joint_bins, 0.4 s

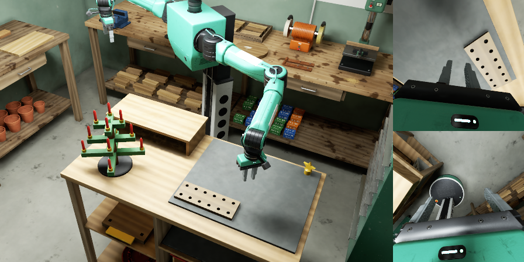R joints 108 62 -90 122 -74 98 -119, 462 -279 368, 0 0 -100, 0 -100 0, 110. L joints 88 107 -99 69 -85 79 41, 245 885 179, 0 0 -100, 98 -17 0, 28. Torso joints 753. Base. Camera 986 1770 1319, -38 -69 -62, -89 46 2

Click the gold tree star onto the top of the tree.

128 128 128 128 128 128 128 255 128 128 128 128 128 128 128 65 128 138 111 168
